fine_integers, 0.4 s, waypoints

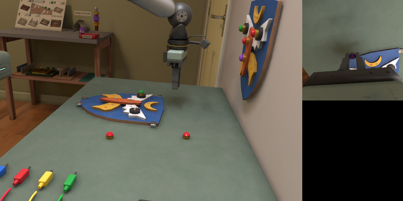R 740 145 73, 4 -1 -100, -17 -99 0, 19. Camera 727 -701 332, -7 93 -36, 99 10 6
74009,14533,7327,31240,-2649,641,1904

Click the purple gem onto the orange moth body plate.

59852,9217,8249,31291,-2409,549,1734
